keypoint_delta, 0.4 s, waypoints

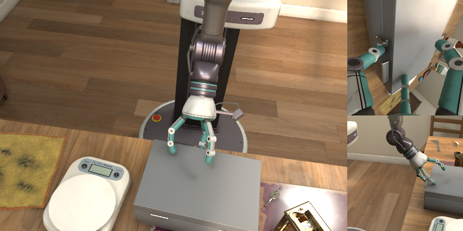R 75 605 424, -11 72 -68, -51 -63 -59, 83, tips 0 -43 123, 50 29 124, -38 22 122. Camera 703, 4 75 66, 100 -5 0

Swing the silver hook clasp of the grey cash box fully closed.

R507513513508488475495473490t500500500i500500500m499501501
